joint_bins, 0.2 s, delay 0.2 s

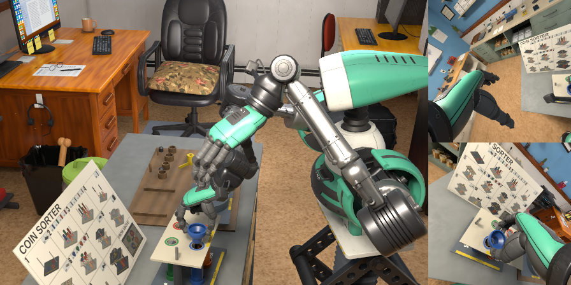R joints 110 -1 -94 87 70 -99 109, 466 117 191, 0 1 -100, 92 -38 0, 43, tips 15 17 124, 24 74 125, 6 75 125, -10 43 56, -22 41 51. L joints 139 64 -81 97 -92 110 -136, 425 331 480, 0 -1 -100, -96 -26 0, 96, tips 15 12 123, 21 -106 124, 4 -106 125, -13 -107 122, -28 -104 102. Torso joints 269. Base. Camera 548 1185 977, -10 -89 -45, -99 11 1

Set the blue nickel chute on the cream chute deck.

127 127 127 127 128 128 127 74 128 128 128 128 128 128 128 128 128 128 128 128 128 128 128 128 128 128 128 128 128 128 255 128 128 128 128 128 128 128 128 128 128 128 128 128 128 128 128 128 128 128
